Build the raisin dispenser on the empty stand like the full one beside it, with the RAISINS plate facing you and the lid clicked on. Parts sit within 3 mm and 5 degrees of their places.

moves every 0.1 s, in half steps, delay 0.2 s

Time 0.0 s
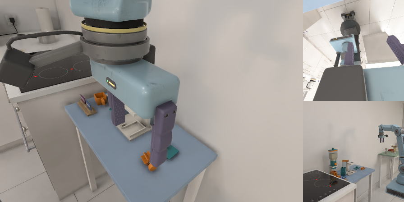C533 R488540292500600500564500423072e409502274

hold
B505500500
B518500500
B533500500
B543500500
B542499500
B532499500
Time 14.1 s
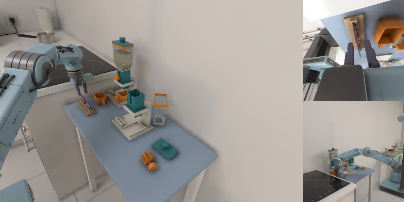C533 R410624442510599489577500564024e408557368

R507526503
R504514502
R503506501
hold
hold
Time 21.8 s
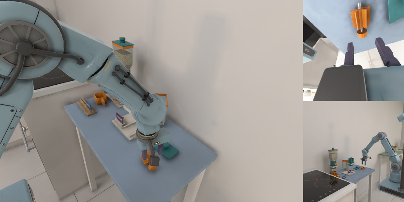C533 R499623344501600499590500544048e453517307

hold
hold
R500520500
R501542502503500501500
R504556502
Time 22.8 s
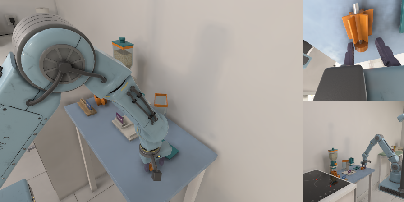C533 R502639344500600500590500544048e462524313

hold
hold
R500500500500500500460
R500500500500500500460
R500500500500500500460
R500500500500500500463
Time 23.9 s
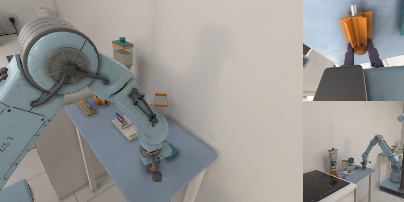C533 R502639344501600500590499544028e462525313

R492426521500526500500
R488410533500540500500
R484400543500550500500
R483400548498556501500
R480400552498560501500
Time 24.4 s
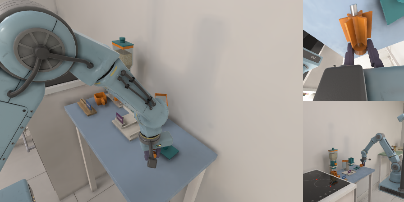C533 R500624349501600500596499527028e453518312

R476406552500560500500
R469406557500560500500
R465412562500560500500
R459422570500560500500
R453434576500556500500
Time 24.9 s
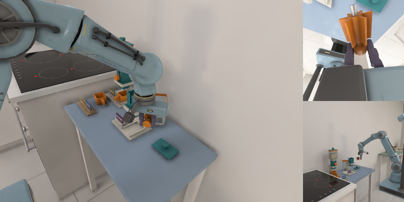C533 R493595365501600500594499467028e437512314

R447458585500548500500
R444480589500540500500
R452502582500528500500
R462514568500520500500
R477522543501514502500
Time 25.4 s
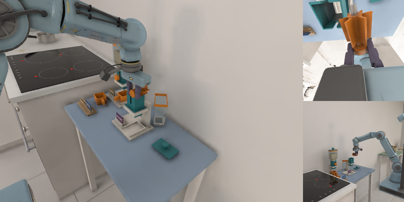C533 R480583387501600500570499428028e431515325

R489522521501508502500
R497512507
hold
hold
hold
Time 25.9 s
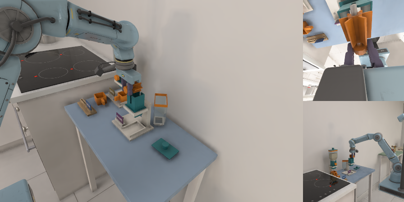C533 R475587395500600500563500422028e431518329

R501502497502500499500
R500506496502498499500
R500510496
R499516498
R500528500
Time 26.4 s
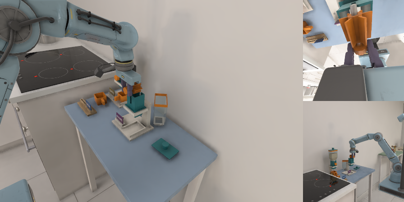C533 R475588394501600501564500423028e431517329

R500542500
R500552500
R500552500
R500542500
R500532500
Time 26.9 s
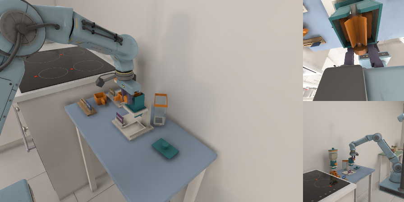C533 R475599394501600501564500423028e432520331

R500516500
hold
hold
R500500500500500500522
hold
hold
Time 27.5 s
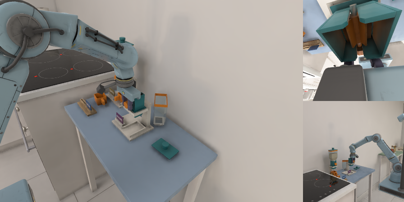C533 R476604394501600501564500423028e433521333

hold
hold
hold
R498500501
R498500504
R496486505
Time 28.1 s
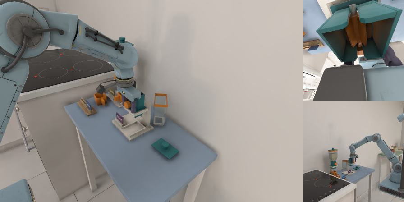C533 R476604394501600501564500423050e433521333

R498460504
R499444498500496500500
R500448493500486500500
R507458481500470500500
R516468462500452500500
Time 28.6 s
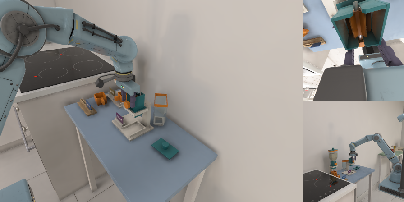C533 R475597395501600500565500424050e431519331

R526484446500440500500
R536502440500432500500
R548524444500430500500
R559546452500430500500
R569564460500430500500e548520498
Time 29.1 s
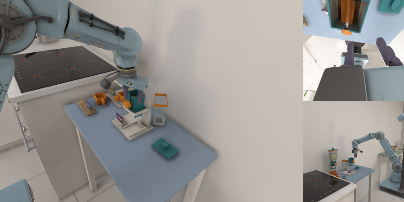C533 R481591383501600501594500466050e436514320

R577576464500430500500
R580580467500432500500
R583580467499432498500
R578580470499432498500
R569574474500438500500
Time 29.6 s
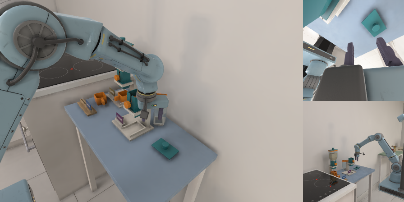C533 R499607373500600501597500524050e449520320

R551560480502450499500
R529542489502468499500
R510522496502482499500
hold
R500500500500500500500
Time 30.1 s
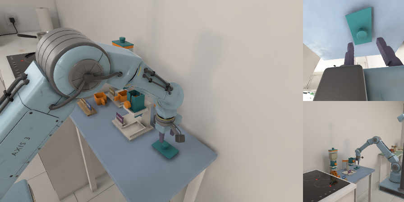C533 R515626367500600500572499569050e466531319

hold
hold
R500518500
R501534502
R503544505498500501500
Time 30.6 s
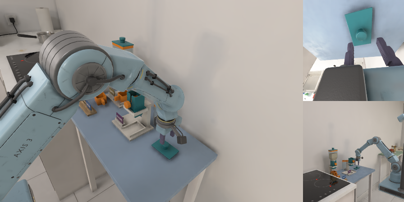C533 R515626367501600501571499570050e466532319

R503544505
R504534507
R505522504
hold
R500504500
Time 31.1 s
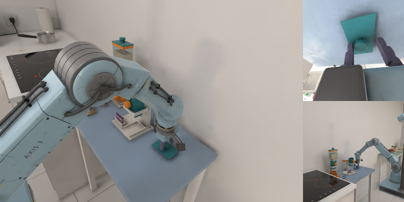C533 R516637368500600500571500570050e470537322

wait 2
R500500500
R500500500500500500460
R500500500500500500460
R500500500500500500460
R500500500500500500460
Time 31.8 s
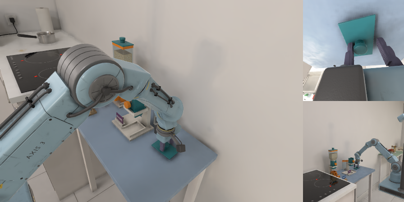C533 R516638368500600500571500570049e470537322

hold
hold
R500496500
R501478502500506500500
R500454504500516500500
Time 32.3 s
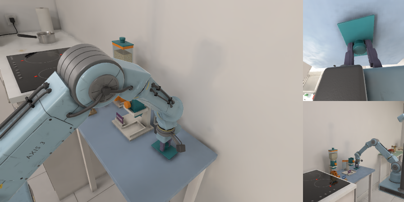C533 R516637368500600500571500570026e470537322

R502424511500534500500
R503406520500550500500
R502396529499556498500
R500396538499556498500
R499402552500550500500
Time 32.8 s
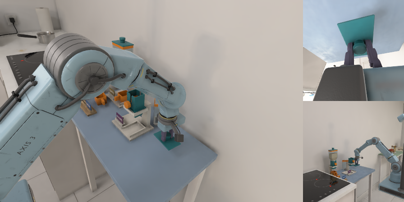C533 R516620371500600500588500547026e462530322

R498414565500540500500
R491432581500528500500
R485450594500520500500
R483476598500514500500
R481494599500514500500
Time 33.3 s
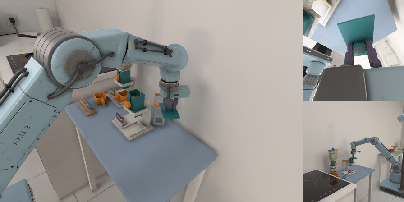C533 R515597386501600500599499512026e458532330

R480512590500514500500
R484522576500514500500
R488526552501510502500
R492524526501506502500
R498514508
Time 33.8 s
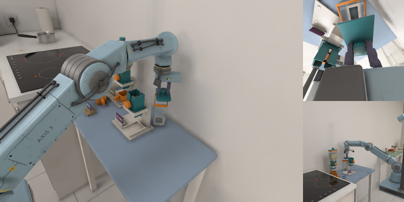C533 R511596411501600500600499498026e459552347

hold
hold
hold
R500506500
R500510500499498498500
R500514500
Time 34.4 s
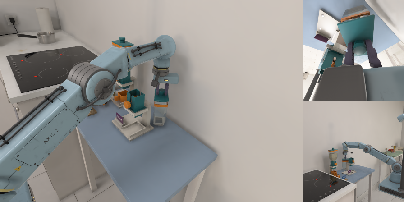C533 R510600414500600500600500495026e460557350

R500518500
R500518500
R500514500
hold
hold
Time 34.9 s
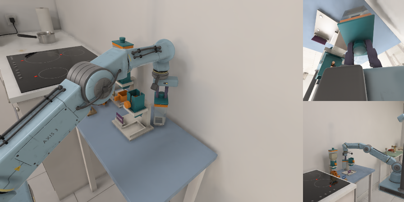C533 R510604414501600500600499496026e459556350

R502514499
R502522499
R502530499
R500536500
hold
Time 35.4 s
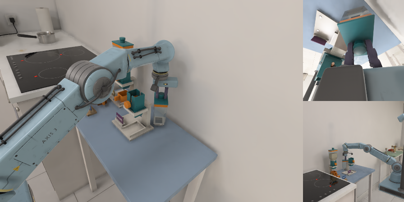C533 R510604414502600500600498496026e459555350

R503534501
R503524501
R502512499
R502502499
R502494499
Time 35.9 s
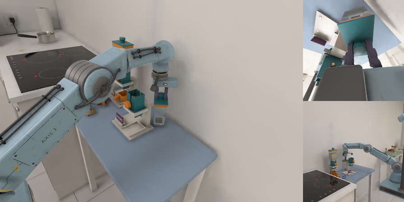C533 R510604414502600500600498496026e459555350

R502492499
hold
hold
hold
R500480493500496500500
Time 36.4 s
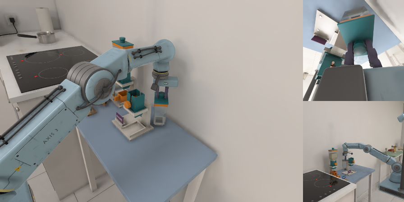C533 R510603414501600500600499496026e459556350

R506460482500490500500
R512434462502484499500
R515418444502478499500
R515404432500476500500
R513402431500476500500
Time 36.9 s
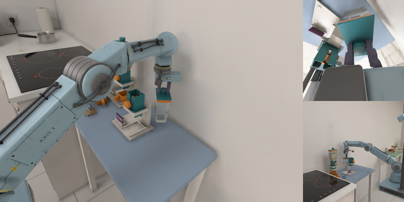C533 R512591406501600500600499507026e459547344

R508402434500476500500
R499402437500476500500
R486400447500476500500
R473404460500478500500
R452416483498480501500
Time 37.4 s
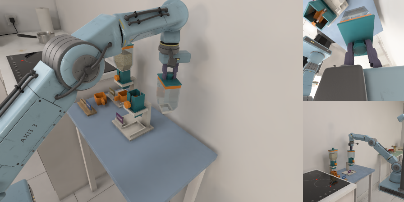C533 R512564389501600501596499529026e457533332

R434430501498482501500
R416446519499476498500
R407466532499472498500
R411490539500468500500
R428512535500470500500
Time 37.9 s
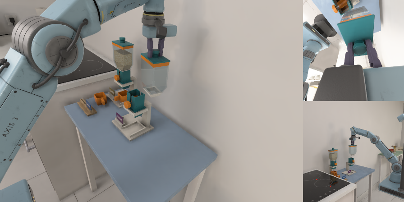C533 R496548389502600500588499547026e449527330

R452520525501478502500
R475520513501488502500
R493512504
hold
R500500500
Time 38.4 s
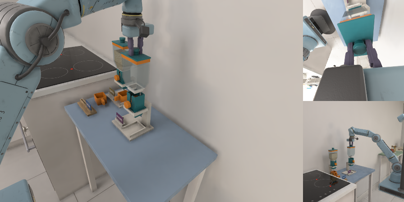C533 R482551396501600500577499564026e440522330

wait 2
R504504500
R506510499
R503514498
R502516499
R502520499
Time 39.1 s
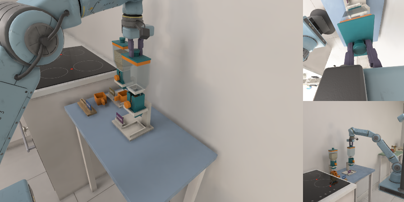C533 R483552396501600500577499564026e440522329

R500520500
R499510498
hold
hold
hold
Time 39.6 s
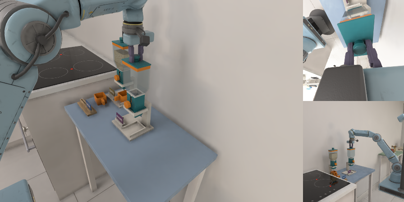C533 R483557396501600500577499564026e440521328

hold
R500502500500500500518
hold
hold
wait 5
R500490500
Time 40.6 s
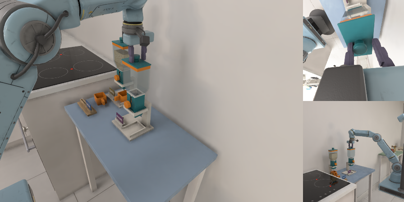C533 R483557396501600500577499564044e440521328

R496468498
R493458500
R489464505
R474482523501500502500
R452494544505502504500
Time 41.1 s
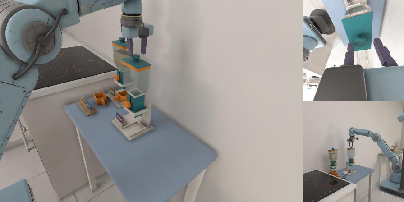C533 R482550396501600501577499564044e440521329

R432514561506502506500
R422536565506502506500
R422560560506502506500
R426578551508502505500
R436590542509504506500
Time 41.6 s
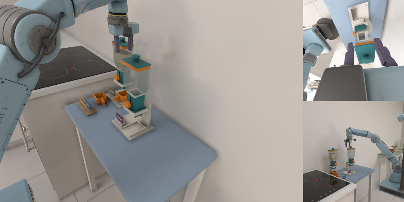C533 R466554410497600505578499563044e436524335

R443598537510504508500
R453606534514504510500e489496502
R459608532517506513500
R463606532520508513500
R469610533524508516500
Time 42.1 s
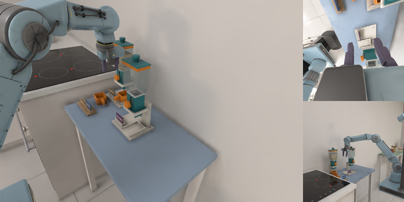C533 R450583422488598516580500559044e431523336

R472610534525508517500
R475608536526508519500
R477602538524508516500
R482594535522508512500
R485572528514506508500
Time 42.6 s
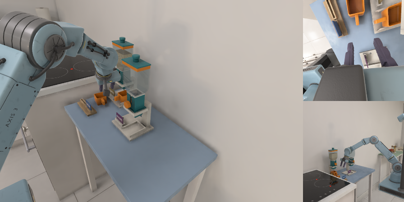C533 R442613431476589538585500553044e439530341

R491546520508502505500
R496524512
R500510504
hold
hold
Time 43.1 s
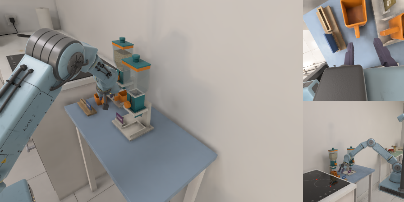C533 R439624436473585545586500551044e444537346

hold
R493516511500502500485
R488532522
R486544527
R491544527502500499500
R495536522
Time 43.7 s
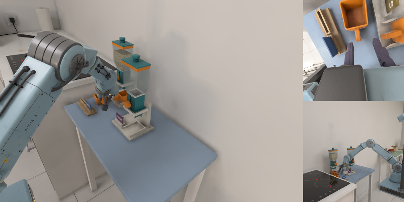C533 R438628439474585545586500551038e443539348

R500522514
R500510507
hold
hold
hold
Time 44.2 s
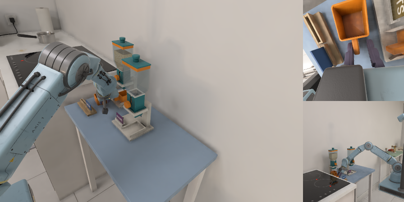C533 R437636444474585545586499551029e443546354

R500500500500500500471
hold
hold
hold
hold
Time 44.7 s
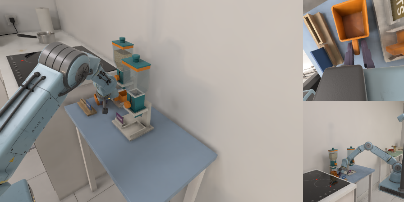C533 R437636444474585546586499551012e443546354

hold
R500498500
R502482496500504500500
R503462489500510500500
R506444464500522500500
R509438435500534500500
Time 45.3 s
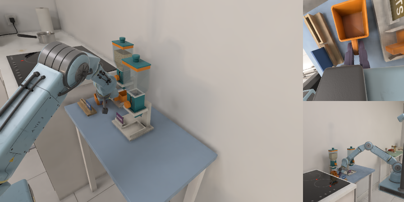C533 R437634443474585546587499550011e443545353

R515438413500544500500
R519444401498550501500
R521454393498554501500
R525464388499556498500
R530482385499562498500
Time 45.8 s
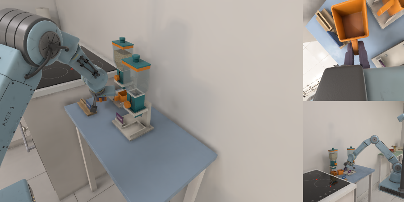C533 R440617422493585553599500513011e430520332

R533500386500564500500
R538518387500568500500
R540532398497568499500
R542540413497564499500
R545538432499554498500
